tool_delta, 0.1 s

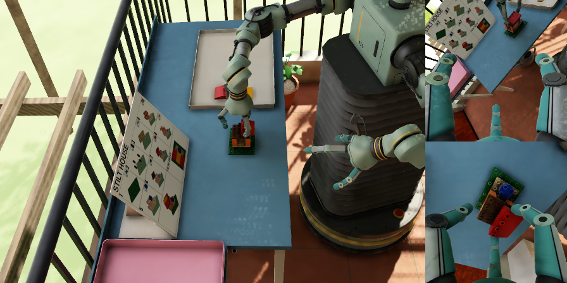R -11 1224 1124, 1 100 0, 100 -1 -8, 75, tips 0 -54 147, 37 17 149, -37 18 148. L 232 1053 821, -68 64 36, 49 2 87, 142, tips 0 82 147, 71 -41 147, -71 -41 147. Base. Camera 1332, -7 76 65, 100 9 0

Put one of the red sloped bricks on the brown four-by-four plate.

R500500503501500501485t500500499i485497498m515498498 L500500500 B500500500
